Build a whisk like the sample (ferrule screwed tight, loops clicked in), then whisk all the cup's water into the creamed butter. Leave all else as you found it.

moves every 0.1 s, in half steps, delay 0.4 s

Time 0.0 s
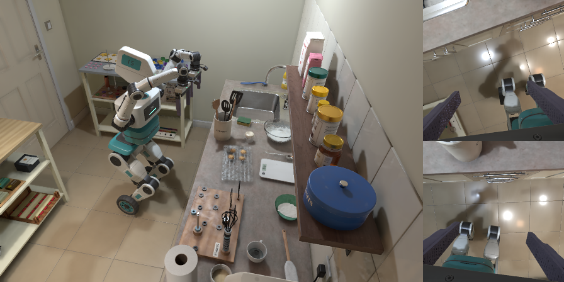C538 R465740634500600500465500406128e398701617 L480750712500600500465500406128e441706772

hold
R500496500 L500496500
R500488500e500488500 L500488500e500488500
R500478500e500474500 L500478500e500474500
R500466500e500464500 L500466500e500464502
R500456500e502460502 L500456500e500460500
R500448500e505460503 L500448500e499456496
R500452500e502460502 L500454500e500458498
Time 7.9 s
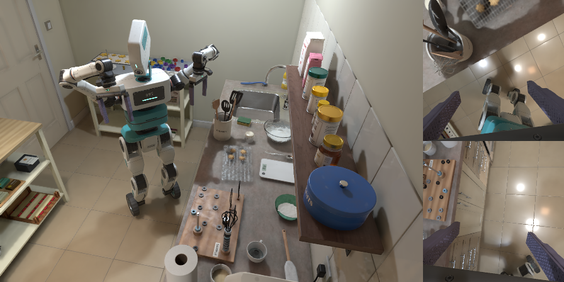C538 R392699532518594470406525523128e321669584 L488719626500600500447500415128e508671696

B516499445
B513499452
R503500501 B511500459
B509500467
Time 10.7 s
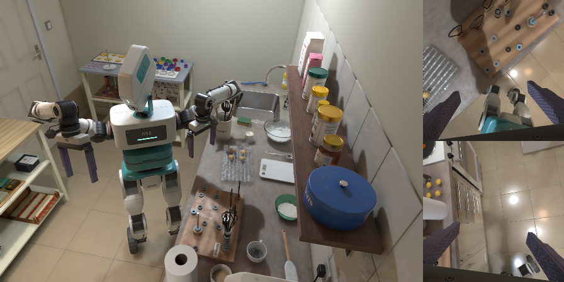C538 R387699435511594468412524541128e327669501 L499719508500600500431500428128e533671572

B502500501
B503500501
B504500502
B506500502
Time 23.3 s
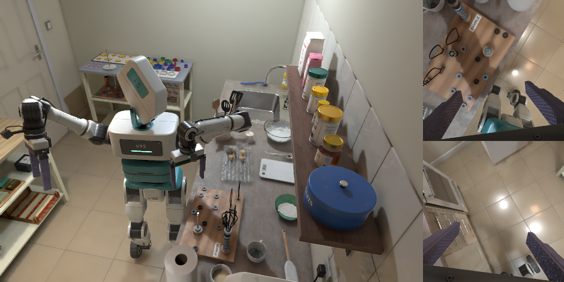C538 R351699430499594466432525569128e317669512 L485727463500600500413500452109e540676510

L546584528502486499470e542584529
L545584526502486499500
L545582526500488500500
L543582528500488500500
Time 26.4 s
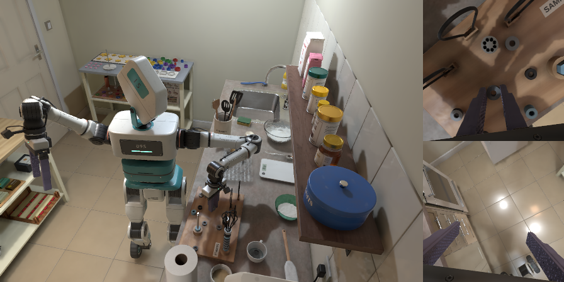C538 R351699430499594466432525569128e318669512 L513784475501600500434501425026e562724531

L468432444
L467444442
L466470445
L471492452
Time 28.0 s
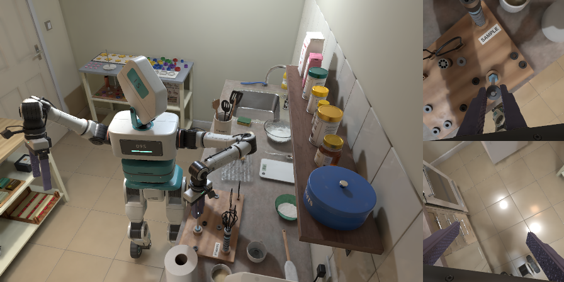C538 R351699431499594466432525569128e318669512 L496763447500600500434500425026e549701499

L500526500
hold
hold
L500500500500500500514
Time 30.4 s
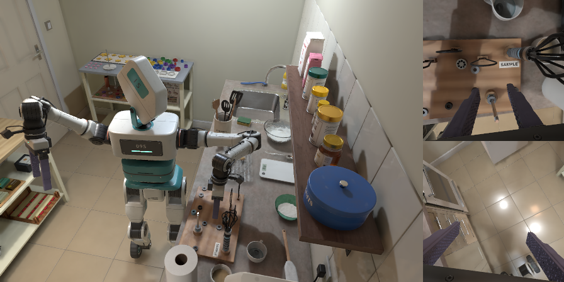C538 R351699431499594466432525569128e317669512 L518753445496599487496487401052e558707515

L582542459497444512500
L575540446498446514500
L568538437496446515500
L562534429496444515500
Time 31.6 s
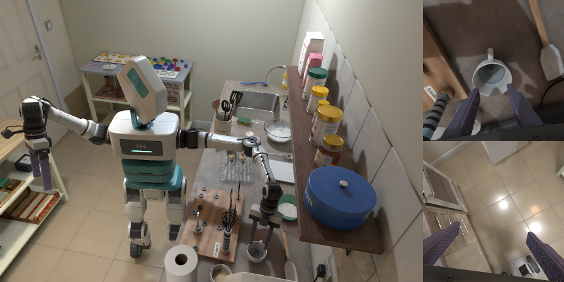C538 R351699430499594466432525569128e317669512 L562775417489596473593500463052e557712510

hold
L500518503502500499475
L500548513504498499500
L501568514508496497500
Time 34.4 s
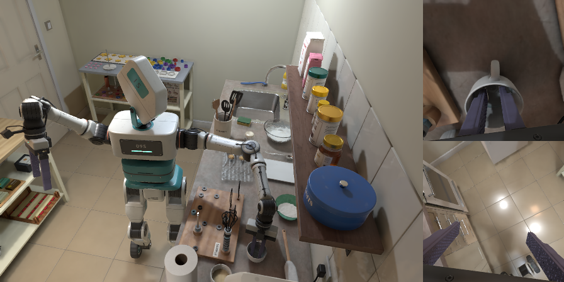C538 R351699431499594466432525569128e317669512 L561795418492597477595500468024e556716507

L500468500
L498434501501502502509
L489416508500516500500
L478418521500532500500
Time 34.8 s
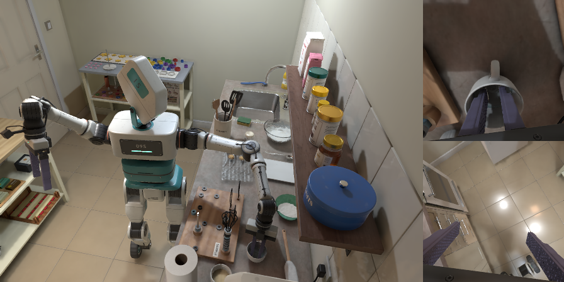C538 R351699431499594466432525569128e317669512 L561795418492597477595500468022e556716507

L467418530500544500500
L456418535500552500500
L447422542500556500500
L438430547500558500500
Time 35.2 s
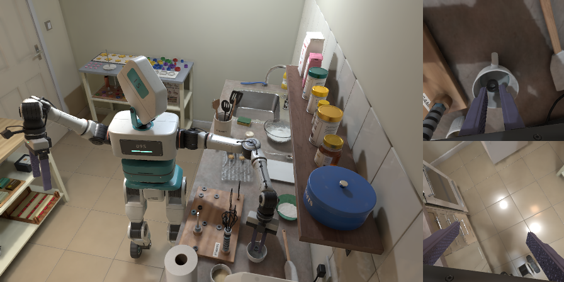C538 R351699430499594466432525569128e318669512 L560781420491597477592499460022e557714509

L426444548500560500500
L419458548501558502500
L414464549503558500500
L413464548502560499500
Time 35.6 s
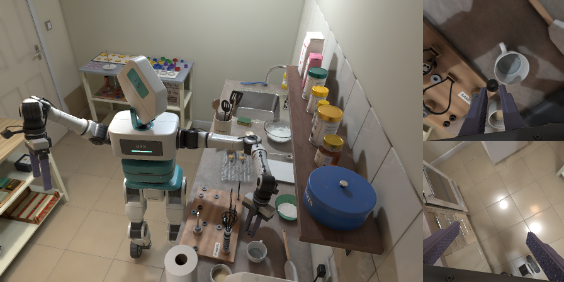C538 R351699430499594466432525569128e317669512 L550764428483597481569498428023e558713514

L411466544500560500500e494480492
L408474544501560502500
L407488542503560500500
L407504540503558500500
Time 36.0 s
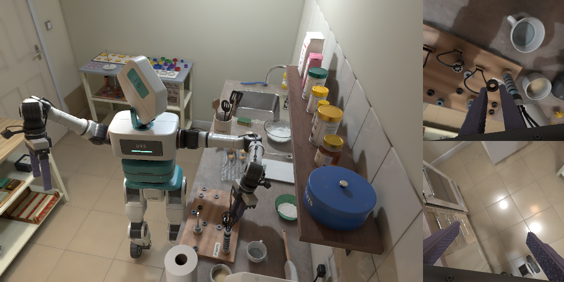C538 R351699430499594466432524569128e318669512 L532754439478597490531498405023e559712516

L408516531503558500500
L414522519503556500500
L432520496503546500500e471474452
L452516479501536502500
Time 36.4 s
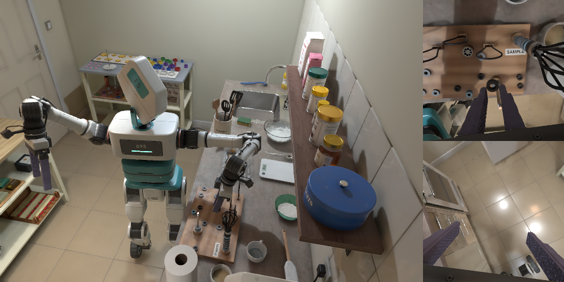C538 R351699431499594466432525569128e318669512 L512750448477597502486498401023e557708513

L474508479500520503500
hold
hold
hold
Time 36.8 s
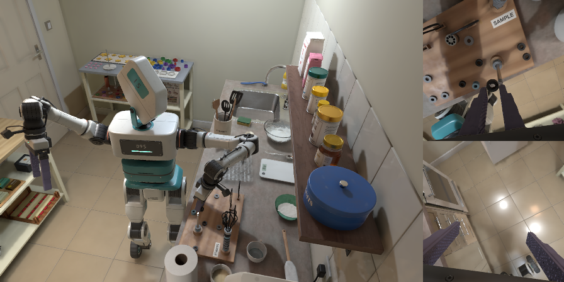C538 R351699430499594466432525569128e318669512 L496754450480597512449500414023e552704504

L500512500
L498528501
L501556502
L501582502
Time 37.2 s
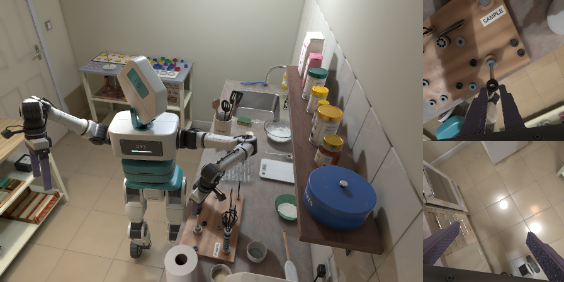C538 R351699431499594466431525569128e318669512 L494754448480597513444499417023e550702500

L500588500
L500578500499500498500
L502562499e502510499
L500544500
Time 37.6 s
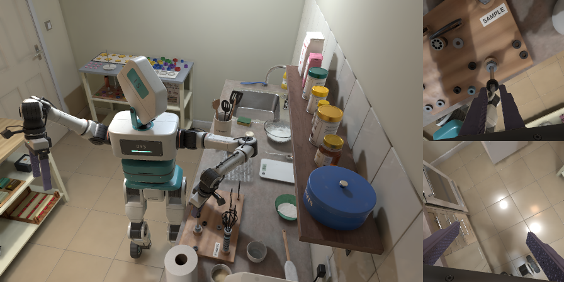C538 R351699431499594466432525569128e318669512 L494763449480597513445500417023e551705500

L500522500
hold
L500500500
hold
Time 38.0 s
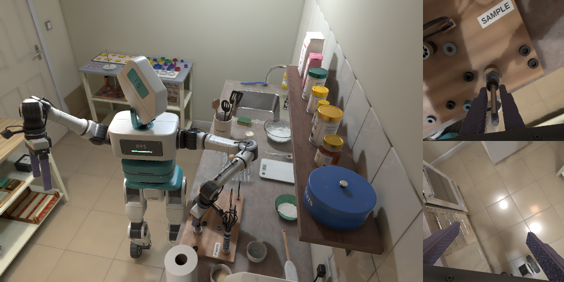C538 R351699430499594466432525569128e318669512 L494779448480597513445500417023e552710500

L500500500500500500517
hold
hold
hold
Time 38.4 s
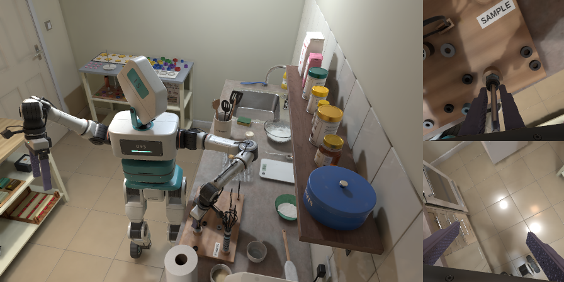C538 R351699430499594466432525569128e318669512 L494781449480597513445500417023e552710500

hold
hold
hold
hold
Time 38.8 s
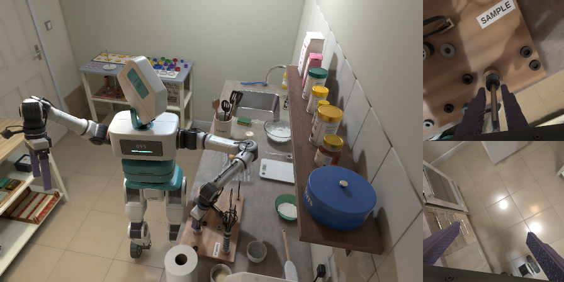C538 R351699430499594466432525569128e318669512 L494781449480597513445500417039e552710500

L478500524504510502500
L458500551508520504500
L469502576511524504500
L492504589512526506500
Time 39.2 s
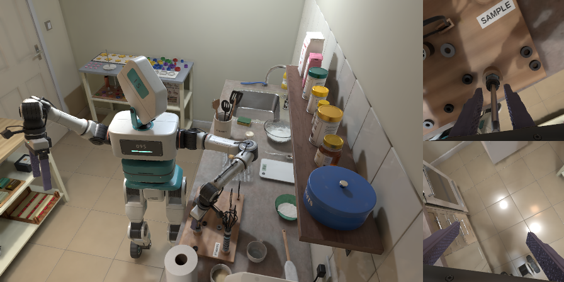C538 R351699430499594466432525569128e318669512 L494781449480597513445500417040e552710500

L512506596513526508500
L522506599514528509500
L524506599514528512500
L526506598514528512500
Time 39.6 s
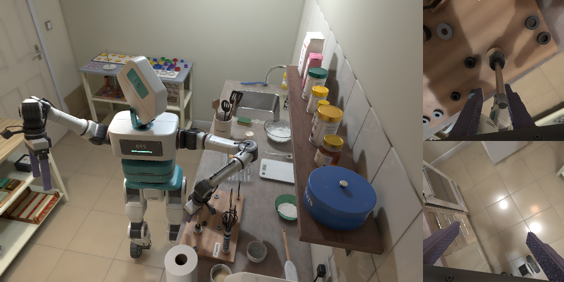C538 R351699430499594466432525569128e318669512 L488781461480596521433503426040e552711500

L526506598514526509500
L524510595513526510500
L520520580513524510500
L514530562512520509500
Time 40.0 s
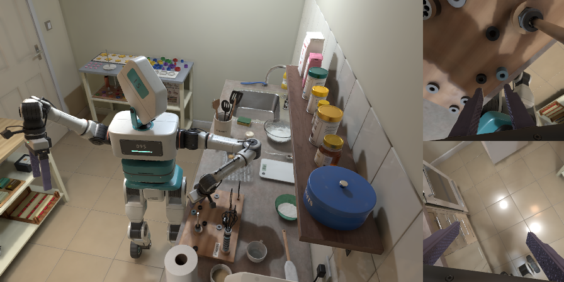C538 R351699430499594466432525569128e318669512 L492783483479592534419503442040e558717512

L508534534506512505500
L504532512
L501520502501502502500
L500506500
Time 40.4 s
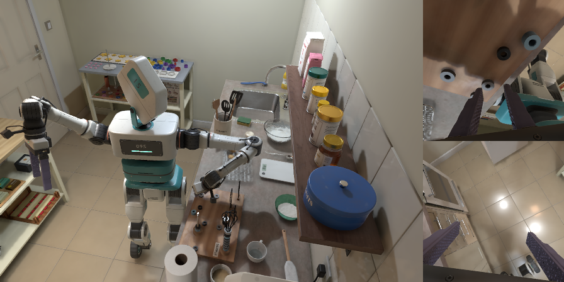C538 R351699431499594466432525569128e318669512 L497786502479586546409501458040e562722525

hold
hold
hold
L500500500500500500483
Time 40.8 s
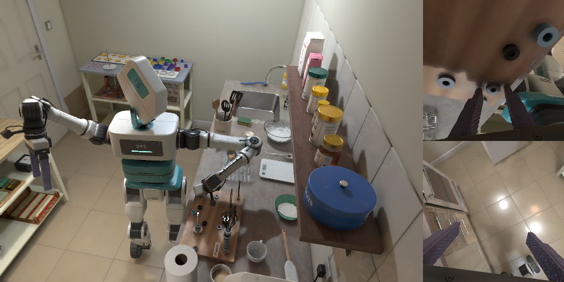C538 R351699430499594466432525569128e318669512 L498792505479585549407500462040e562724527

hold
hold
hold
hold
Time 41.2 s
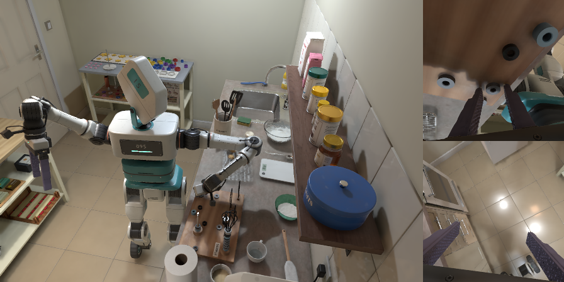C538 R351699430499594466432525569128e318669512 L498792505479585549407500462040e562724526

hold
hold
L500500500500500500496
hold
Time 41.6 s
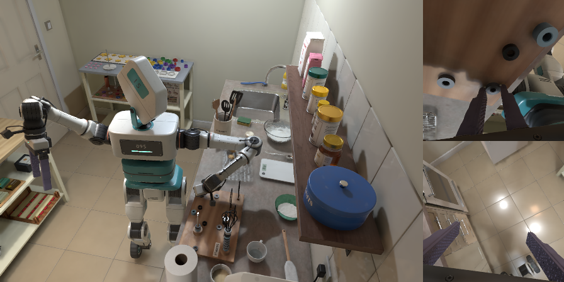C538 R351699430499594466432525569128e318669512 L498792505479585549407500462026e562724526

hold
L500482473500520500500e489478448
L499462446499544498500e476458398
L500450430500558497500e463446380
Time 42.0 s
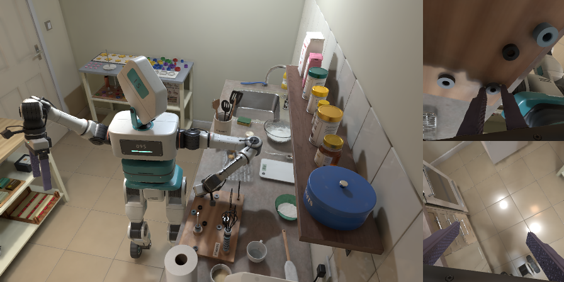C538 R351699430499594466432525569128e318669512 L498792505479585549407500462026e562724526

L501444424502562499500e452448389
L501440424500564500500e444452402
L501438424500564500500e439454416
L500436423500564500500e437446430
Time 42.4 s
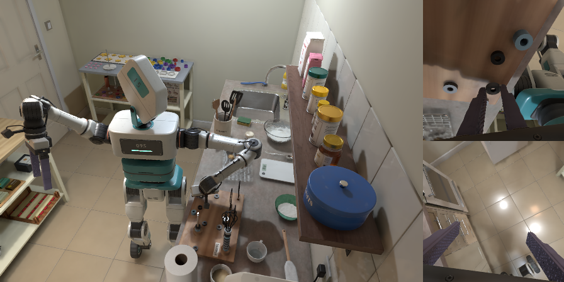C538 R351699431499594466432525569128e317668512 L498786497491585552401500483026e560719516

L500436423500564500500e434432445
L500436423500566500500e430420460
L500438423498566501500e429418476
L499444418498564501500e435430484
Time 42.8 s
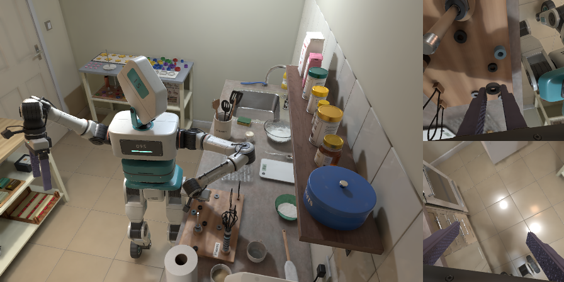C538 R351699430499594466432525569128e318669512 L498773480517585551405500531026e548708493

L498454417499560498500e438444487
L498476424499552498500e452468486
L498496437500542500500e469490486
L500502463500524500500
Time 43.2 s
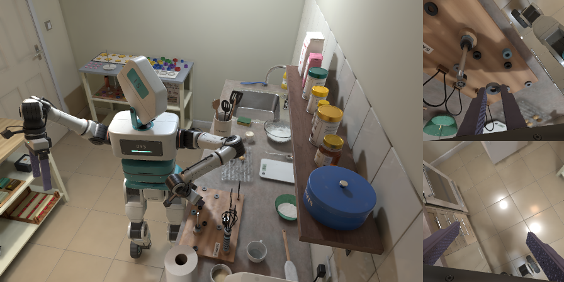C538 R351699430499594466432525569128e318669512 L498759463538585537431500573026e532692484

L500502487
hold
hold
L498512501
